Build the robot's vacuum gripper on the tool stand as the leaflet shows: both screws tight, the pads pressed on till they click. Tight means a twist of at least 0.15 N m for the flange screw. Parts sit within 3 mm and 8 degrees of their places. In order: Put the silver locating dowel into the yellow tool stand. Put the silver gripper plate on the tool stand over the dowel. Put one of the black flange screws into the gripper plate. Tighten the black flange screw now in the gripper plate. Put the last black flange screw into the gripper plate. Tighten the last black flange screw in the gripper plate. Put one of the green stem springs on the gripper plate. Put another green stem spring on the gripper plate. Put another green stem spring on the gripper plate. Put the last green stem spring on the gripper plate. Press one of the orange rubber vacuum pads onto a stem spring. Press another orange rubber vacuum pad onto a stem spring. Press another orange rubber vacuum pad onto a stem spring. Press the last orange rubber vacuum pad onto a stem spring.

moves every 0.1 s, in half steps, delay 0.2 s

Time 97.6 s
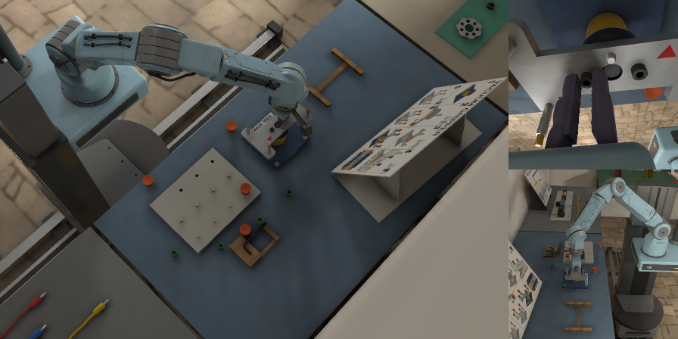C568 R528874434500600500428500430012e458781430

R500502504498610501500
R501502506498610501500
R503502505498610501500
R505502504498612501500e509496532
R505502504498614501500
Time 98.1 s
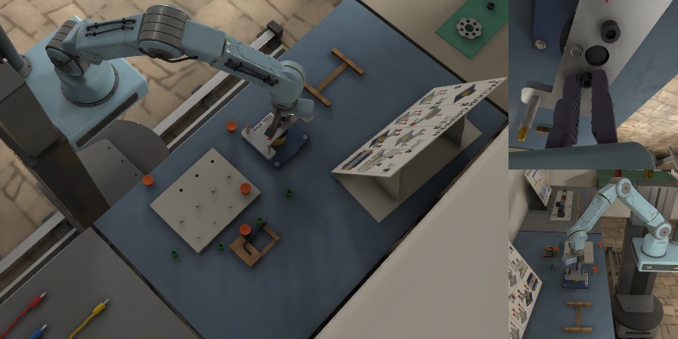C568 R527874436500600500403500526012e459778440

R506502503498616501500
R508502502499614503500
R507502501499614503500
R509502500498612501500
R508502498498612501500
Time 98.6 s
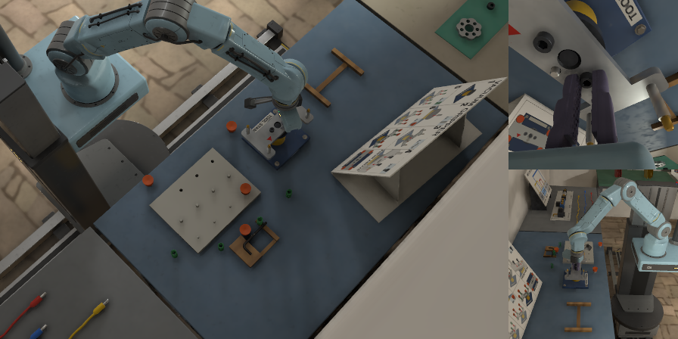C568 R528874437499600500489500599012e463777452

R507502496498614501500
R509502495498616501500
R506502494500614500500
R505502493500612500500
R505504493498614501500
